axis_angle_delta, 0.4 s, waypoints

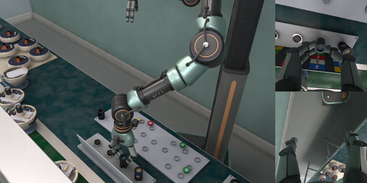R 432 -237 266, 0 0 -100, 0 100 0, 126, tips 0 -75 146, 12 74 147, -12 74 147. L 267 558 56, 0 0 -100, -91 42 0, 23, tips 0 20 145, 12 -20 146, -12 -20 146. Base. Camera 61 1229 893, 18 -77 -61, -97 -23 1

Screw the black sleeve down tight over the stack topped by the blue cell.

right position: 0.0 0.0 0.0; rotation: 0.75 -0.66 0.01 0.1
left position: 0.1 0.1 0.0; rotation: 0.00 0.00 -1.00 55.3; gripper: 0.8; thumb: 0.0 -0.5 -0.2; index: 0.0 0.4 -0.1; middle: 0.0 0.5 -0.1
base: 0.0 0.0 0.0
